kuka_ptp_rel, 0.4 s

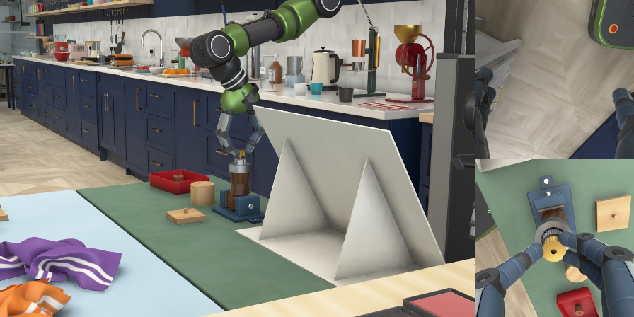R joints 12 38 38 12 -114 19, 591 -313 953, 0 -1 -100, 87 -50 0, 17, tips 0 -20 145, 12 13 146, -12 14 145. L joints 0 19 50 0 -109 0, 477 222 849, 0 0 -100, -100 0 0, 126, tips 0 75 145, 12 -74 147, -12 -74 147. Torso joints 830. Base. Camera 1748 591 1204, -77 -61 -18, -62 79 0

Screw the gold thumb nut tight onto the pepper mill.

R: PTP_REL {A1 3.66, A2 -11.24, A3 18.94, A4 18.49, A5 15.51, A6 42.56}
R: GRIP(2.0)
L: PTP_REL {A1 0.01, A2 -0.07, A3 0.12, A4 0.00, A5 -0.03, A6 -0.01}
